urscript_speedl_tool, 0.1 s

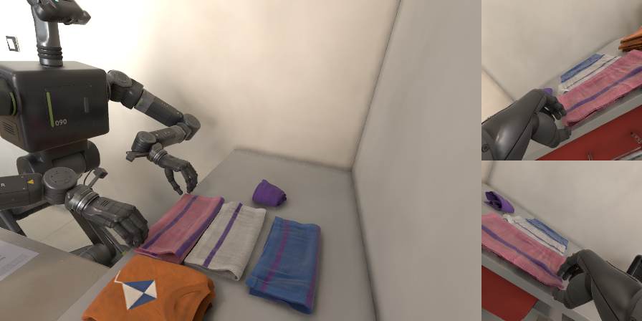R -225 472 538, 45 89 -2, 86 -44 -25, 23, tips 15 28 125, 21 65 125, 4 66 125, -13 67 122, -28 68 109. L -154 472 792, 39 89 -22, -86 44 25, 22, tips 15 -28 125, 21 -65 125, 4 -66 125, -13 -66 122, -27 -68 109. Base. Camera 1304, 4 40 92, 100 -9 0

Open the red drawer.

speedl(in_tool([0.003, -0.015, -0.020, 0.00, 0.00, 0.00]), a=5) # right
rq_move(187) # right
set_thumb([0.000, 0.000, 0.000]) # right
set_index([0.000, 0.000, 0.000]) # right
set_middle([0.000, 0.000, 0.000]) # right
set_ring([0.000, 0.000, 0.000]) # right
set_little([0.000, 0.000, 0.000]) # right
speedl(in_tool([-0.008, 0.019, -0.015, 0.00, 0.00, 0.00]), a=5) # left
rq_move(186) # left
set_thumb([0.000, 0.000, 0.000]) # left
set_index([0.000, 0.000, 0.000]) # left
set_middle([0.000, 0.000, 0.000]) # left
set_ring([0.000, 0.000, 0.000]) # left
set_little([0.000, 0.000, 0.000]) # left
set_base([0.000, 0.000, 0.00])
